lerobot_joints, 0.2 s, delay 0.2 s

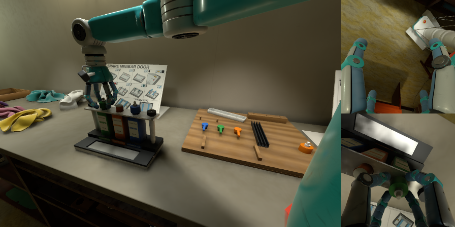R joints 84 30 -76 39 91 -85 22, 625 -225 955, 0 0 -100, 100 6 0, 39, tips 0 -27 124, 26 0 123, 0 25 123, -26 0 124. L joints 88 78 -44 115 -61 114 -25, 347 300 1220, 0 0 -100, 0 -100 0, 126, tips 0 73 123, 73 0 123, 0 -73 123, -73 0 123. Torso joints 481. Base. Head -46 23. Camera 141 -66 1110, 64 -66 -39, -72 -70 0
{"right_j1.pos": 83.5, "right_j2.pos": 29.5, "right_j3.pos": -76.0, "right_j4.pos": 39.3, "right_j5.pos": 91.3, "right_j6.pos": -84.6, "right_j7.pos": 22.5, "right_grip.pos": 31, "right_thumb_x.pos": 0.0, "right_thumb_y.pos": -26.8, "right_thumb_z.pos": 123.6, "right_index_x.pos": 26.1, "right_index_y.pos": 0.0, "right_index_z.pos": 123.4, "right_middle_x.pos": 0.0, "right_middle_y.pos": 25.4, "right_middle_z.pos": 123.2, "right_ring_x.pos": -25.7, "right_ring_y.pos": 0.0, "right_ring_z.pos": 123.5, "left_j1.pos": 87.8, "left_j2.pos": 78.2, "left_j3.pos": -44.5, "left_j4.pos": 114.7, "left_j5.pos": -61.0, "left_j6.pos": 113.6, "left_j7.pos": -24.8, "left_grip.pos": 100, "left_thumb_x.pos": 0.0, "left_thumb_y.pos": 72.7, "left_thumb_z.pos": 123.1, "left_index_x.pos": 72.8, "left_index_y.pos": 0.0, "left_index_z.pos": 123.1, "left_middle_x.pos": 0.0, "left_middle_y.pos": -72.8, "left_middle_z.pos": 123.1, "left_ring_x.pos": -72.8, "left_ring_y.pos": 0.0, "left_ring_z.pos": 123.1, "t1.pos": 480.6, "forward.pos": 0.0, "left.pos": 0.0, "turn_left.pos": 0.0, "pan.pos": -45.7, "tilt.pos": 23.1}

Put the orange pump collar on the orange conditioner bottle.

{"right_j1.pos": 83.7, "right_j2.pos": 29.9, "right_j3.pos": -75.9, "right_j4.pos": 40.0, "right_j5.pos": 91.3, "right_j6.pos": -84.9, "right_j7.pos": 22.8, "right_grip.pos": 34, "right_thumb_x.pos": 0.0, "right_thumb_y.pos": -28.4, "right_thumb_z.pos": 123.1, "right_index_x.pos": 27.1, "right_index_y.pos": 0.0, "right_index_z.pos": 123.4, "right_middle_x.pos": 0.0, "right_middle_y.pos": 28.9, "right_middle_z.pos": 122.7, "right_ring_x.pos": -27.9, "right_ring_y.pos": 0.0, "right_ring_z.pos": 123.3, "left_j1.pos": 87.7, "left_j2.pos": 78.2, "left_j3.pos": -44.5, "left_j4.pos": 114.8, "left_j5.pos": -61.1, "left_j6.pos": 113.6, "left_j7.pos": -24.8, "left_grip.pos": 100, "left_thumb_x.pos": 0.0, "left_thumb_y.pos": 72.7, "left_thumb_z.pos": 123.1, "left_index_x.pos": 72.8, "left_index_y.pos": 0.0, "left_index_z.pos": 123.1, "left_middle_x.pos": 0.0, "left_middle_y.pos": -72.8, "left_middle_z.pos": 123.1, "left_ring_x.pos": -72.8, "left_ring_y.pos": 0.0, "left_ring_z.pos": 123.1, "t1.pos": 480.6, "forward.pos": 0.0, "left.pos": 0.0, "turn_left.pos": 0.0, "pan.pos": -45.5, "tilt.pos": 23.1}
